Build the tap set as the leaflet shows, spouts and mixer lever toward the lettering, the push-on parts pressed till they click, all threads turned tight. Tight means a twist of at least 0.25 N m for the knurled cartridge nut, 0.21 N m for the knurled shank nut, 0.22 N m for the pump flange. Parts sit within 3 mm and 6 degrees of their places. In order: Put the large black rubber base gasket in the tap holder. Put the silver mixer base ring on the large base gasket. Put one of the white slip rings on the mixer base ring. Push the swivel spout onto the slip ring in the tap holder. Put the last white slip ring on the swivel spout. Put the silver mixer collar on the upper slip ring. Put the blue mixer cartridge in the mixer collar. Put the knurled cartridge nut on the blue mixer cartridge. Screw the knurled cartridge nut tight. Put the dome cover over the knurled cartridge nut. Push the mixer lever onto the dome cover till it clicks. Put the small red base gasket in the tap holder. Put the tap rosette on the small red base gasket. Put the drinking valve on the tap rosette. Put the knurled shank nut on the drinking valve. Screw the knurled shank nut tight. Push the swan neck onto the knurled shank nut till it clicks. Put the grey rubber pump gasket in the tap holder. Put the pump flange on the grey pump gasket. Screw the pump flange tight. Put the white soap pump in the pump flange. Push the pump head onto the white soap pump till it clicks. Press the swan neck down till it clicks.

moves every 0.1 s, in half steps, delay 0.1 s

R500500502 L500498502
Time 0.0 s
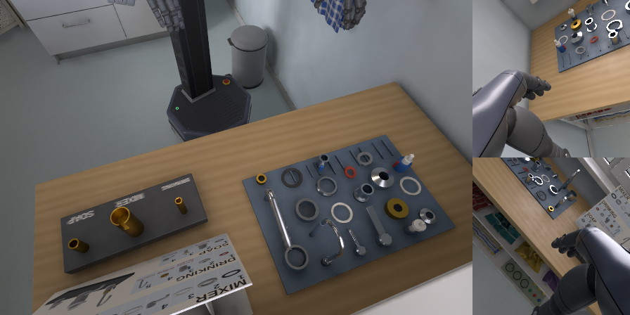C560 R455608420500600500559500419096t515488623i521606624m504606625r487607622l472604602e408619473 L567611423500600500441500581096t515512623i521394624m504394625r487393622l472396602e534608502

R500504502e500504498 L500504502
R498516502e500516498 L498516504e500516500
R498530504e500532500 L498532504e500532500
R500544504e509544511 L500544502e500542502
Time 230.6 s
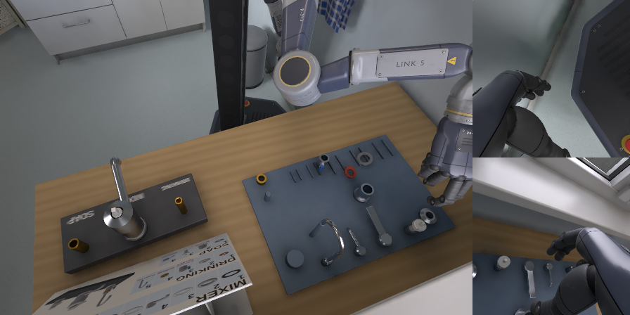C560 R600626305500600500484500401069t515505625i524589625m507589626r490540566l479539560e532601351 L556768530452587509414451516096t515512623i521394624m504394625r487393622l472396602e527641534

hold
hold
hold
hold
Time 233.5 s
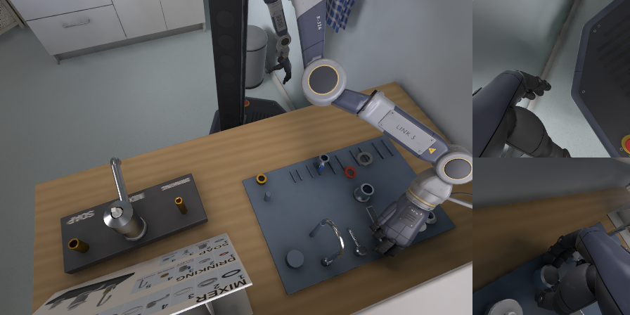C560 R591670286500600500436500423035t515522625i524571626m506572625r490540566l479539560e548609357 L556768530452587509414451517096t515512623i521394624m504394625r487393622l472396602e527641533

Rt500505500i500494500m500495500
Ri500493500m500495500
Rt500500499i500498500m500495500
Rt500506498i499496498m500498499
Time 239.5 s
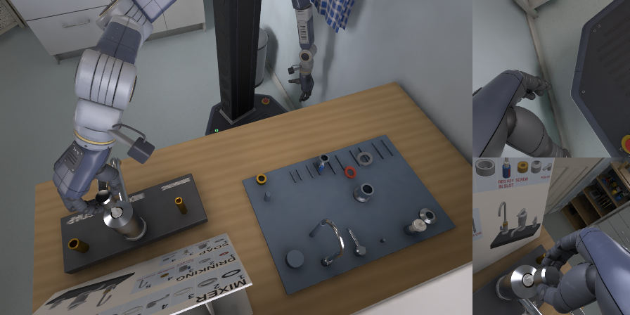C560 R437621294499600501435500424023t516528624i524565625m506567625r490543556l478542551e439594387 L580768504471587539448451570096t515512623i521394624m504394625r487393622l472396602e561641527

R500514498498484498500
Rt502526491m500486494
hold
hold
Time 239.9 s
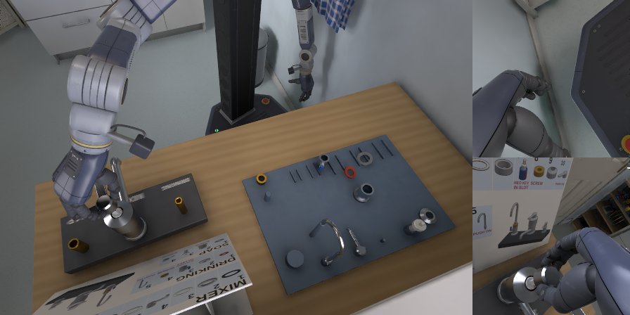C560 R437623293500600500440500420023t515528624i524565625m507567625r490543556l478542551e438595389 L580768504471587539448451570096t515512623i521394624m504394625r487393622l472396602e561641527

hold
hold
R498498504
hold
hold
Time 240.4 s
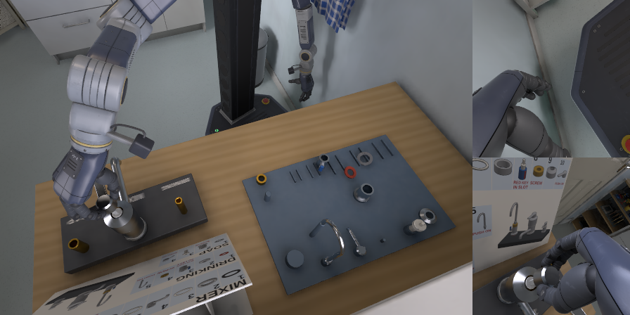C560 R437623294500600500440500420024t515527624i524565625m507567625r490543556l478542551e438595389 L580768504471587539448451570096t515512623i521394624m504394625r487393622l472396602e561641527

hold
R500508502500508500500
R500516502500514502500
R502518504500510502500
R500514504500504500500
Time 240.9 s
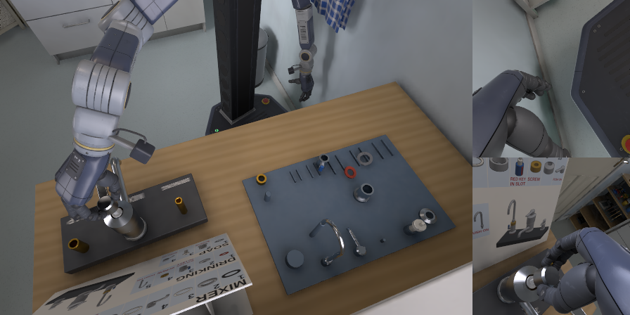C560 R437626293500600500435500424024t515527624i524565625m507567625r490543556l478542551e439597388 L580768504471587539448451570096t515512623i521394624m504394625r487393622l472396602e561641527

R500512504
R500510502
R500504502
hold
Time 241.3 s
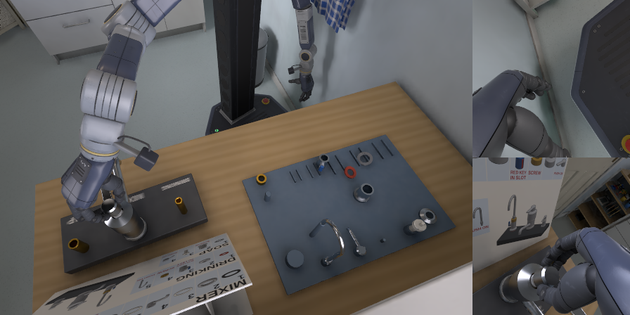C560 R437629293500600500435500424024t515527624i524565625m507567625r490543556l478542551e439598389 L580768504471587539448451570096t515512623i521394624m504394625r487393622l472396602e561641527

hold
Rt504532488i497483494m499484493
Rt504533487i497482494
Rm499483492
R500498504
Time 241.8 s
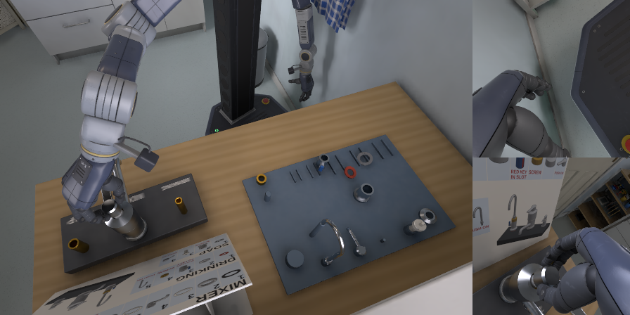C560 R437629293500600500435500424023t515528624i525565625m507567625r490543556l478542551e439598389 L580768504471587539448451570096t515512623i521394624m504394625r487393622l472396602e561641527

R500506504
R500516504
R498520504
R498520504
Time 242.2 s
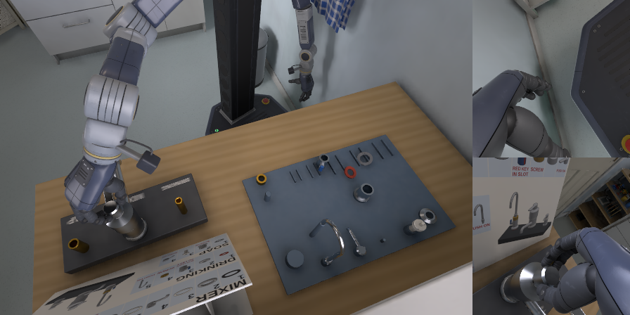C560 R437632293500600500435500424023t516528624i525564625m507566624r490543556l478542551e440599389 L580768504471587539448451570096t515512623i521394624m504394625r487393622l472396602e561641527

R500518504
R500522504
R500524504
hold
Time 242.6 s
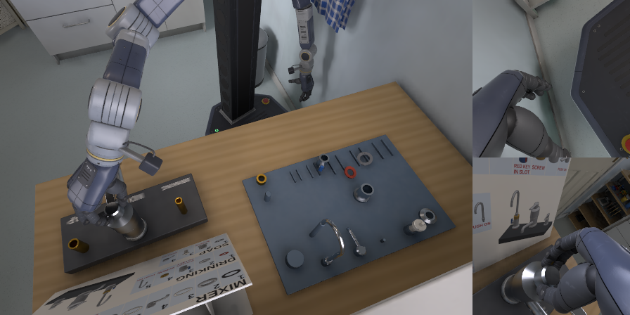C560 R437633293499600499435498424023t516528624i525564625m507566624r490543556l478542551e440600390 L581769504471587539448451570096t515512623i521394624m504394625r487393622l472396602e561641526

hold
R498512504
R498502504
R498496504e496492498
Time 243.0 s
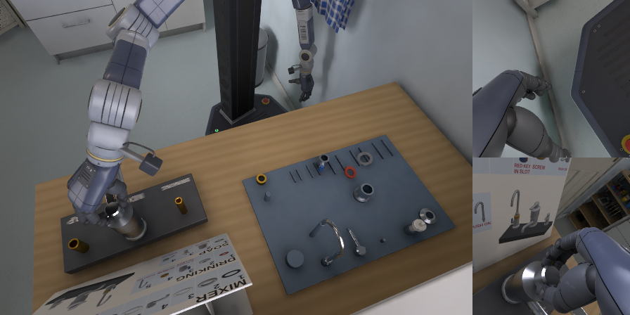C560 R437633293500600499435499424023t516528624i525564625m507566624r490543556l478542551e440600389 L581769504471587539448451570096t515512623i521394624m504394625r487393622l472396602e561641526

R500490504e494488499
hold
R500490504
Rm499485494
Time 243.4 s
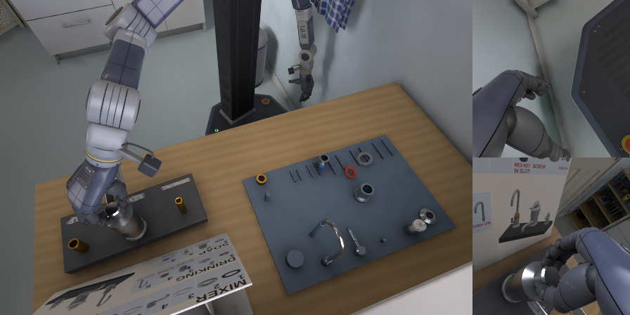C560 R437632293500600500435500424023t516528624i525564625m507566624r490543556l478542551e439599389 L580768504471587539448451570096t515512623i521394624m504394625r487393622l472396602e561641527

hold
Rt502526491i497487496m499488496
Rt501509498i499495499m500496499
Rt500499500i500501500m500501500
Rt500498500i500502500m500502500
Rt500497499i500503499m500503499
R500496504t500497499i500503499m500504499
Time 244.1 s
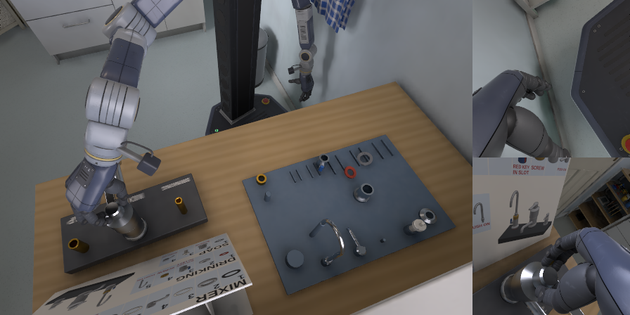C560 R437631293500600500435500424029t516524624i525567625m506569625r490543556l478542551e439599389 L580768504471587539448451570096t515512623i521394624m504394625r487393622l472396602e561641527

Rt499494500i499508500m500507500r500498503l500499504
Ri499506500m500505501r500497504l500499503
Rt499497500m500502501r500498506l501498505
Rr500499503l500500503
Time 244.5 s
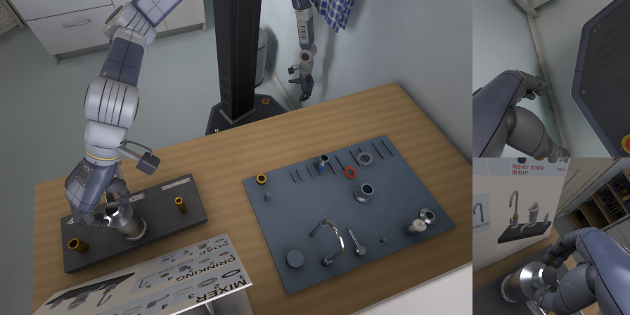C560 R437632293500600500435500424041t516519624i524574625m507575625r490540561l478540555e439599389 L580768504471587539448451570096t515512623i521394624m504394625r487393622l472396602e561641527

Rt499500500r500500502l500500503
Rr500500502l500500503
Rl500500502
Rr500500502
R500496504r500500502l501500501
R500484504r500500502
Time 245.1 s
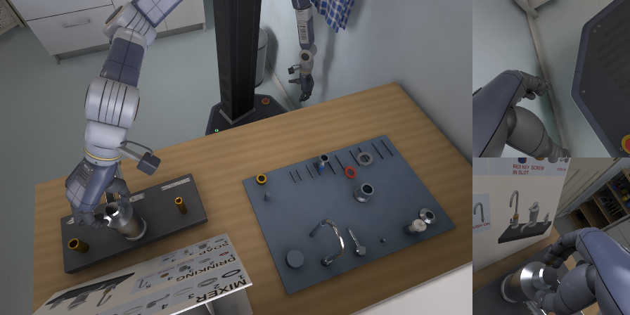C560 R437632293500600500435500424041t515519624i524574625m507574625r490540564l478540558e439599389 L580768504471587539448451570096t515512623i521394624m504394625r487393622l472396602e561641527

R500472502
R500470502r500500501l500499501
R500476504
R500484504
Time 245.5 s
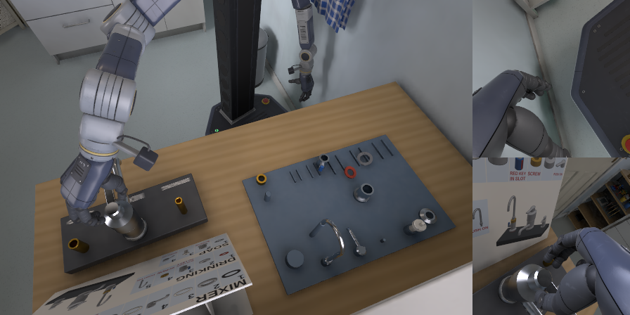C560 R437626294500600500435500424041t515519624i524574625m507574625r490540566l479539560e439596388 L580768504471587539448451570096t515512623i521394624m504394625r487393622l472396602e561641527

hold
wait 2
Ri499502501
Rt500493501i498509502m499491497
Rt500482502i496518502m498478480
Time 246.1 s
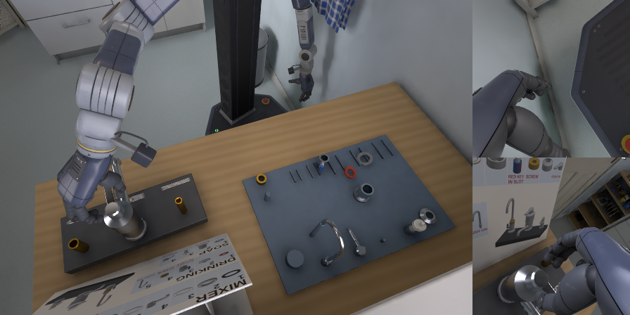C560 R437625294500600500435500424043t515517624i523578626m506572624r490540566l479539560e439596388 L580768504471587539448451570096t515512623i521394624m504394625r487393622l472396602e561641527

Rt500476500i493525499m499471461
Rt500477497i494520497m501481456
Ri495512497m501493473
Rm501499489
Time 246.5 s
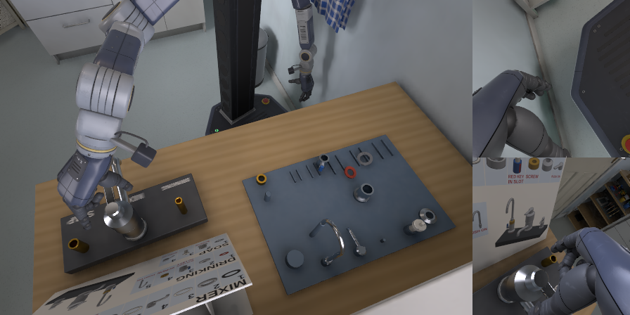C560 R437625294500600500435500424066t515492624i517602625m506544581r490540566l479539560e439596388 L580768504471587539448451570096t515512623i521394624m504394625r487393622l472396602e561641527

Rm500500497
Rm500500498
hold
R513500507t500514502i500487502
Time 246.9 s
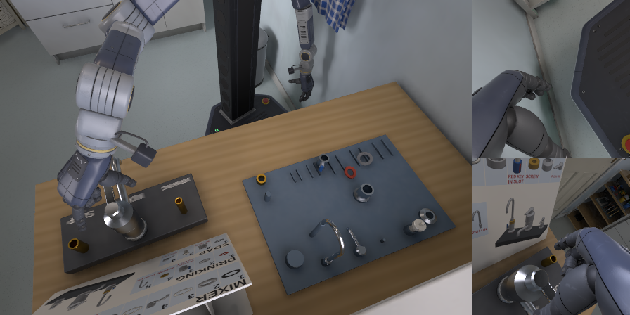C560 R437626294500600500435500424072t515488623i515605624m506544575r490540566l479539560e439596388 L580768504471587539448451570096t515512623i521394624m504394625r487393622l472396602e561641527

R539504512t501517499i500482498
R570510521500498498500t500516496i500485496
R597518529500494496500t500512489i500488486e512526503
R612520534500494496500t501511485i501490485e516526500
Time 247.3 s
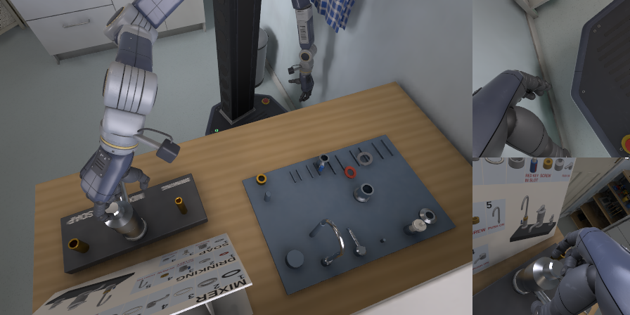C560 R451628297501600500436500423041t515508619i515584619m506544575r490540566l479539560e441601389 L580768504471587539448451570096t515512623i521394624m504394625r487393622l472396602e561641527

R616520535500494498500t500505491i500496493e524526494
R616522535500494498500t500503494i500499497e529526489
R618520535500494496500t500504498i500498500m500500499r500500499l500500499e533524487
R616520535500494496500t500501498i500498497m501500500r500500501e539522484
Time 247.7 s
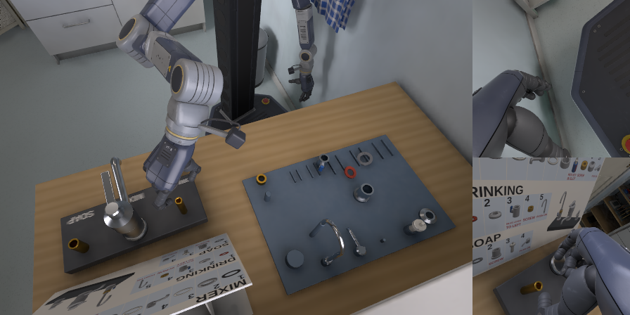C560 R477633304503600499440501420031t516515608i516578610m506544574r490540566l478539560e447606387 L580768504471587539448451570096t515512623i521394624m504394625r487393622l472396602e561641527

R616520535500494496500t500504499i500497499m500500499r500500499e542520482
R616520535500494496500t500500499i500500498m500500501r500500501l501500500e546516478
R618520535500494496500t501504499i501497499m500500499r500500499e552514477
R616520535500494496500t500499499i500501499m500500501r500500501e558512476
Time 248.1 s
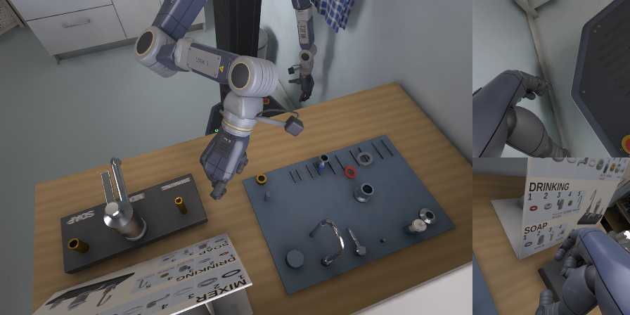C560 R504638311506600498443502418027t516518607i516576607m506544574r490540566l479539559e457610382 L580768504471587539448451570096t515512623i521394624m504394625r487393622l472396602e561641527

R616522535500494498500e562510478
R616522535500494498500t500498500e566508478
R616520535500494496500e570506479
R616520535498494496500e575504483
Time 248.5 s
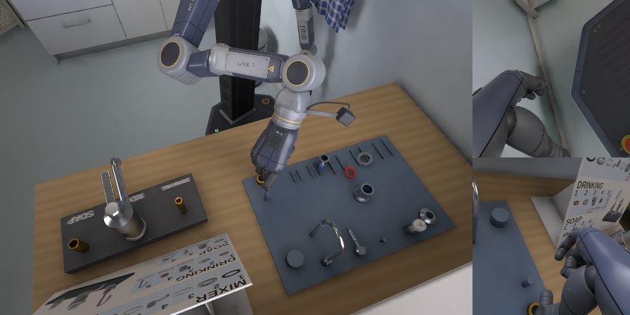C560 R530643319508600498447503415029t516517607i516577607m506544575r490540566l479539559e472612377 L581768504471587539448451570096t515512623i521394624m504394625r487393622l472396602e561641527

R616520535498494496500e579500485
R616522535500494496500e581498488
R616520533500494496500e586496494
R616520533500494496500e588492498
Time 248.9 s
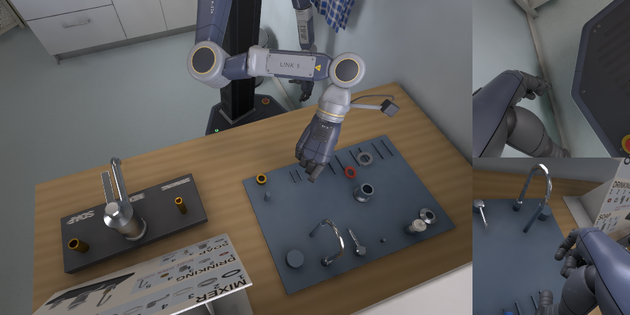C560 R556648326510599498451503413029t516517607i516577607m506544575r490540566l479539559e491612374 L580768504471587539448451570096t515512623i521394624m504394625r487393622l472396602e561641527

R614520535500494496500e591490503
R604530532498494496500e583492510
R585548526
R556560519500498498500
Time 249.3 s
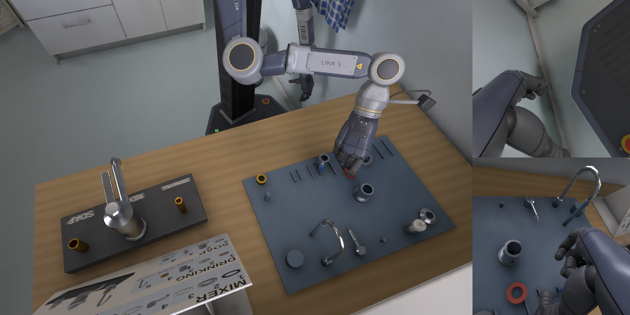C560 R579656332512599498454503411029t516517607i516577607m506544575r490540566l479539559e509610376 L581768504471587539448451570096t515512623i521394624m504394625r487393622l472396602e561641527

R525560510500498498500
R504544502
R496520500
hold
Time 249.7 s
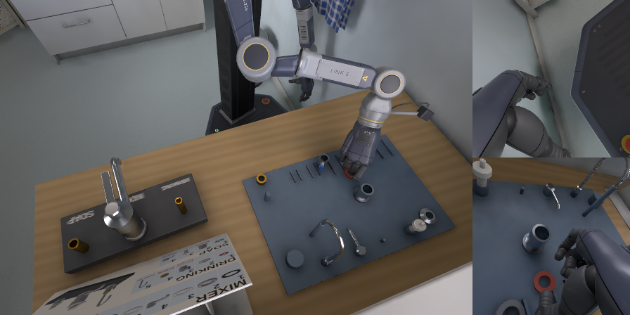C560 R583666333513599498455504411029t516517607i516577607m506544575r490540566l479539559e512613379 L581768504471587539448451570096t515512623i521394624m504394625r487393622l472396602e561641527

hold
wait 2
R498500500
R498500498
hold
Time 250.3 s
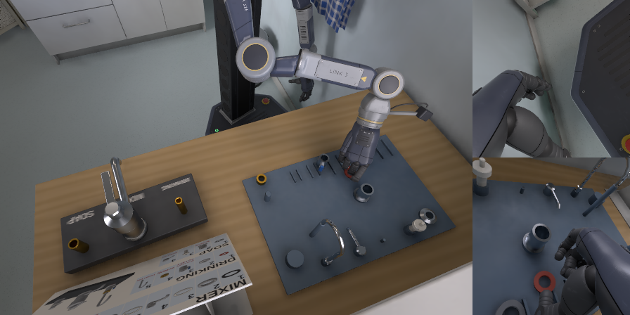C560 R583666333513599498455504411029t516517607i516577607m506544575r490540566l479539559e512613379 L581768504471587539448451570096t515512623i521394624m504394625r487393622l472396602e561641527

hold
hold
R494518505500498502500
R491536507501498506500
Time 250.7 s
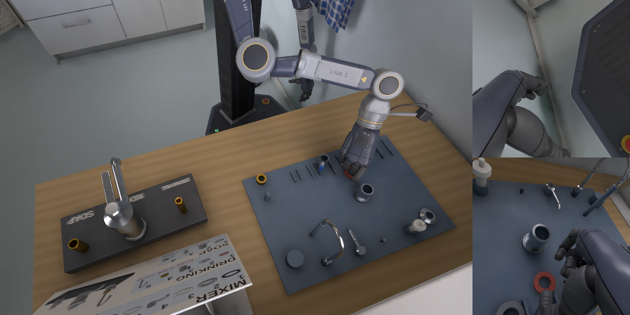C560 R582668333512599498456504410029t516517607i516577607m506544575r490540566l479539559e512613380 L581768504471587539448451570096t515512623i521394624m504394625r487393622l472396602e561641527

R491540509
R493532507
R496516502
R498504502
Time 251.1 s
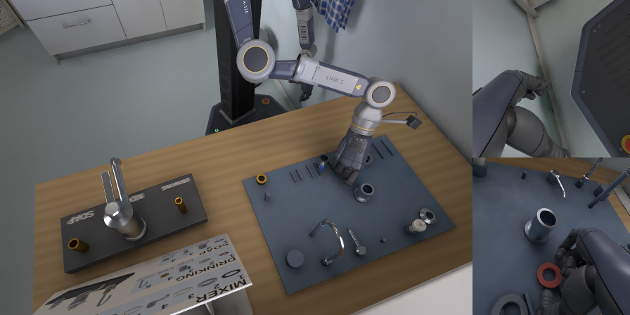C560 R581675334510599498456503410029t516517607i516577607m506544575r490540566l479539559e512616381 L581768504471587539448451570096t515512623i521394624m504394625r487393622l472396602e561641527

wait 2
Rt500504500i500496501
Rt501505500
Ri501495500
Rt501503500i501495500
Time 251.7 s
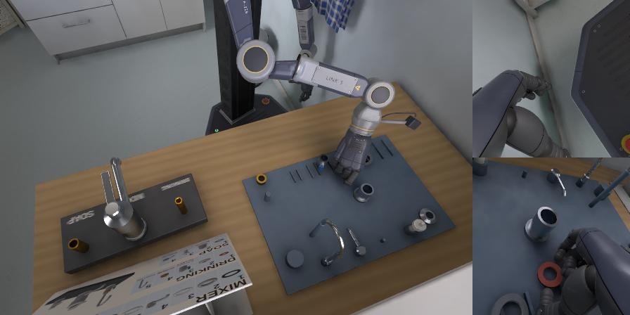C560 R581675334510599498456503410023t517521607i516573608m506544575r490540566l479539559e512616381 L581768504471587539448451570096t515512623i521394624m504394625r487393622l472396602e561641527

Rt500502500
Ri500498500
Rt500501500
Rt500500499i500498499m500500499r500500499
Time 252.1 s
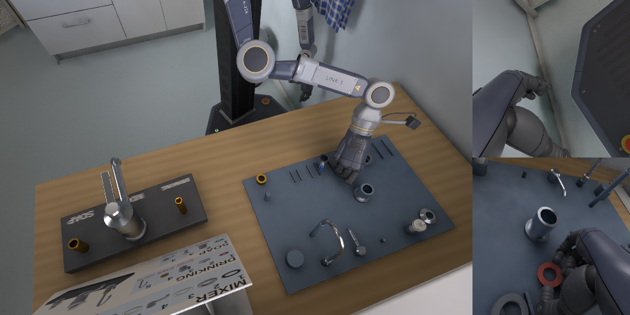C560 R581675334510599498456503410019t517523607i517570608m506544575r490540566l479539559e512616381 L581768504471587539448451570096t515512623i521394624m504394625r487393622l472396602e561641527

Rt500501499i501497499m500500497r500500497l500500498
Ri501496499
Rm500500497r500500497l500500497
Rt500502500m500500497r500500497
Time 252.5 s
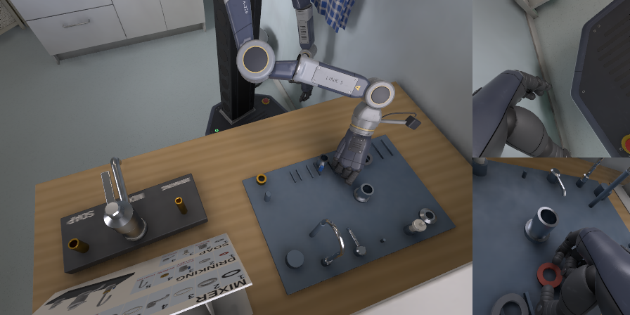C560 R581675334510599498456503410018t517523606i518569608m506544572r490540564l479539558e512616381 L581768504471587539448451570096t515512623i521394624m504394625r487393622l472396602e561641527

Rt500501500m500500497r500501498l500501498
Ri500498500
Ri500499500m500499500l500501500
Rm500500501r500500501l500500501
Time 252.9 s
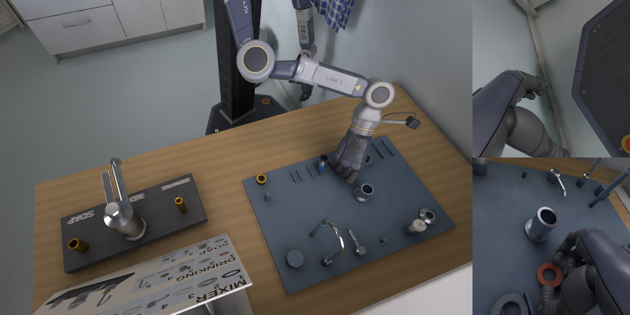C560 R581675334510599498456503410018t517523607i517568608m506544569r490541561l479540555e512616381 L581768504471587539448451570096t515512623i521394624m504394625r487393622l472396602e561641527

Rt500499500m500500502l500499502
Rm500500502r500500502
Rm500500502
Rl501500501
Rm500500501r500500501
R498494502
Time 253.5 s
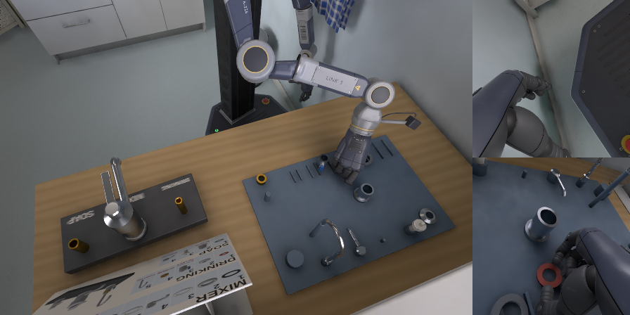C560 R581675334510599498456503410018t517522607i517568608m506543572r490541564l479539558e512616381 L581768504471587539448451570096t515512623i521394624m504394625r487393622l472396602e561641527

R498468502m500500501e495488488
R494440499l500500501e490480481
R473424494498504498500e474484480
R447422489498510498500e456490480
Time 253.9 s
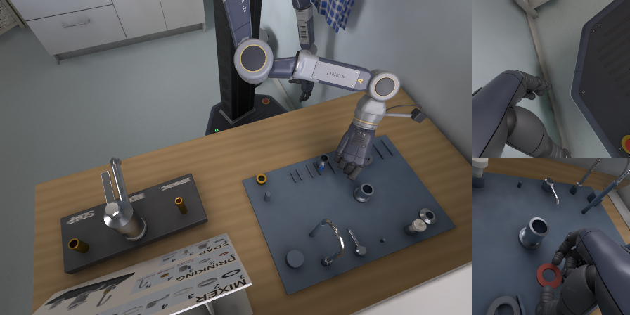C560 R577661333511599497454502411018t517522607i517568608m506543573r490541564l479539559e509613378 L581768504471587539448451570096t515512623i521394624m504394625r487393622l472396602e561641527

R416442480498516496500e434502484
R391464472495520494500r500500501e415514494
R379474469495522494500e410520504
R379476471495522494500e413518510
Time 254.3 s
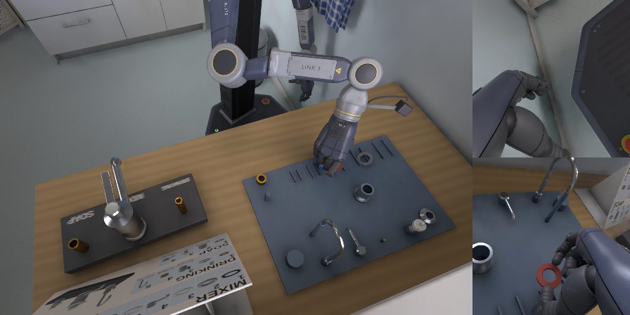C560 R556654328514599492443502418018t517522607i517568608m506543573r490541565l479539559e491615377 L580768504471587539448451570096t515512623i521394624m504394625r487393622l472396602e561641527

R379478471496522496500e417514516
R379478471494524497500e421512519
R379478471494524497500e426510523
R379478471494522497500e430508527
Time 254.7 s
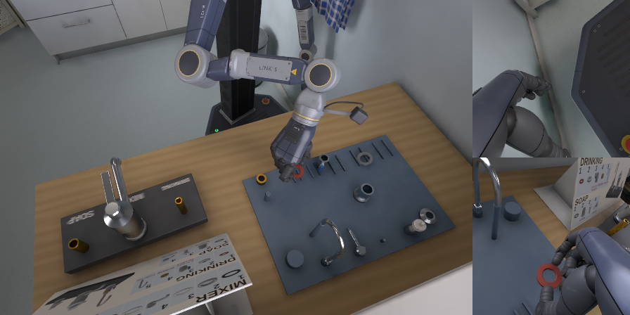C560 R529649321515598486429501429018t517522607i517568608m506543573r490541565l479539559e473619382 L581768504471587539448451570096t515512623i521394624m504394625r487393622l472396602e561641527

R381476471493522495500e434504528
R381476473496522496500e440502528
R381476473494524497500e447500529
R381476471494524497500e450496529
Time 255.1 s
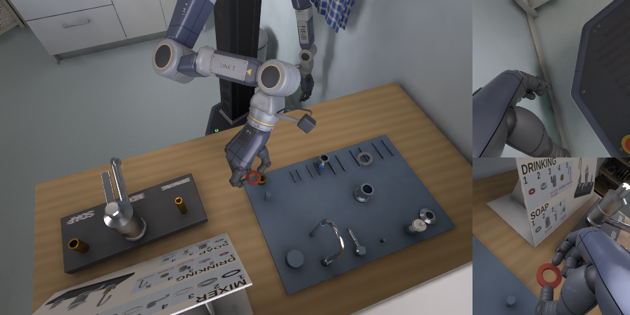C560 R502644314516596478418501443018t517522607i517568608m506543573r490541565l479539559e459619388 L580768504471587539448451570096t515512623i521394624m504394625r487393622l472396602e561641527

R381478471494522497500e456494526
R381478471494522499500e460494524
R383486473492522499500e464494521
R393498476492520497500e472498523
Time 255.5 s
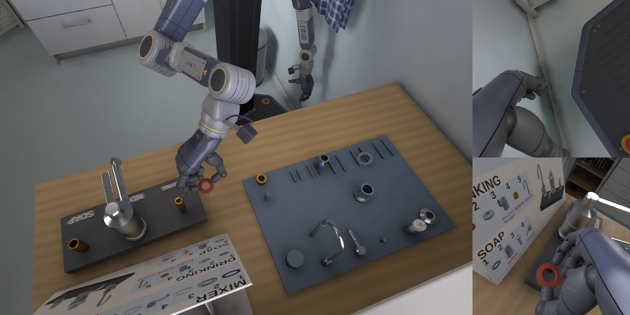C560 R476640307514595471410500457018t517522607i517568608m506543573r490541565l479539559e450618394 L581768504471587539448451570096t515512623i521394624m504394625r487393622l472396602e561641527

R430522486496514498500e486508521
R469538495498508500500e500514516
R492528499
R500508502
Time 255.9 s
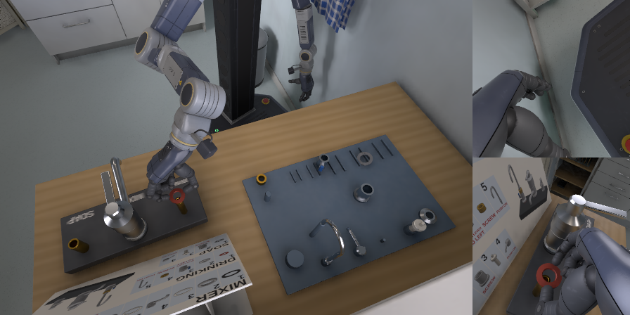C560 R466646305513594468407500464018t517522607i517568608m506543573r490541565l479539559e448620397 L580768504471587539448451570096t515512623i521394624m504394625r487393622l472396602e561641527

hold
hold
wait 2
R502498504
hold
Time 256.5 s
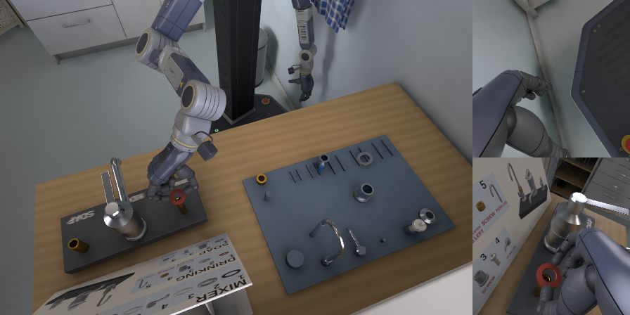C560 R466646305512594468407500464018t517522607i517568608m506543573r490541565l479539559e448620398 L580768504471587539448451570096t515512623i521394624m504394625r487393622l472396602e561641527

hold
R500496504
hold
R500500502
R498510500
R498520500
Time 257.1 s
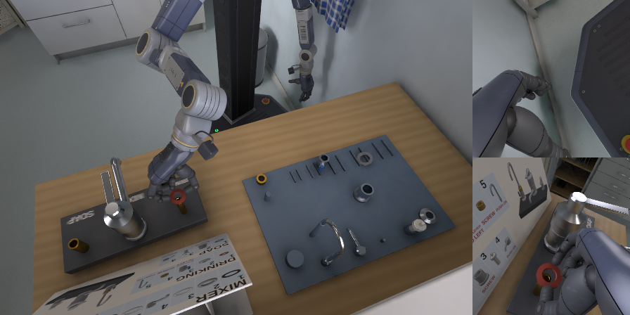C560 R466647305513594468407500464018t517522607i517568608m506543573r490541565l479539559e449620398 L580768504471587539448451570096t515512623i521394624m504394625r487393622l472396602e561641527

R498518500
R498512502
R500510504
R500510504
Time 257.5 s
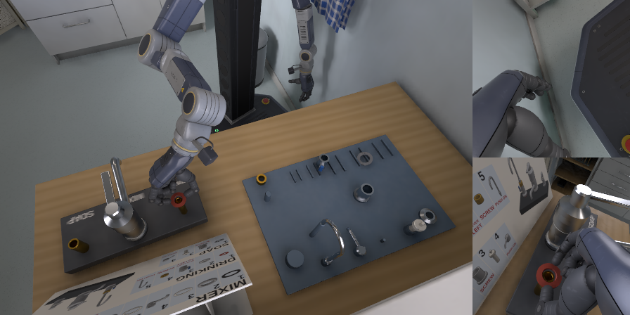C560 R465651305513594468407500464018t517522607i517568608m506543573r490541565l479539559e449622399 L580768504471587539448451570096t515512623i521394624m504394625r487393622l472396602e561641527

hold
R500500502
hold
hold
